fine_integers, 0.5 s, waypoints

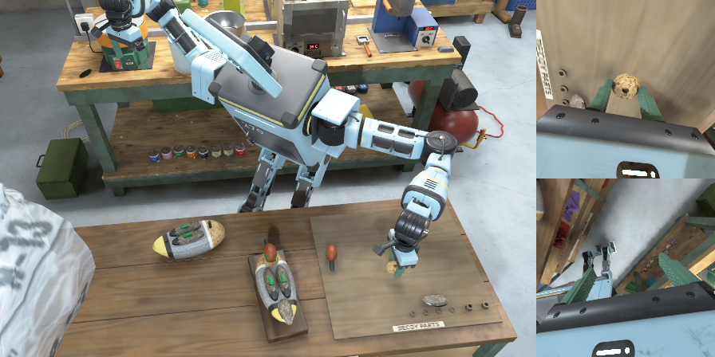R 308 -392 444, 0 0 -100, 0 -100 0, 110. L 303 617 69, 0 0 -100, -75 -66 0, 45. Base. Camera 1078 695 1221, -55 -39 -74, -56 83 -1
30787,-39213,44352,-31412,-23,44,11000,30337,61668,6889,-28599,12941,-35,4535,0,0,0

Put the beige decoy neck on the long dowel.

30780,-39211,44445,-31410,-26,23,11000,33157,47990,8682,-23769,20612,79,4254,6,-31,3
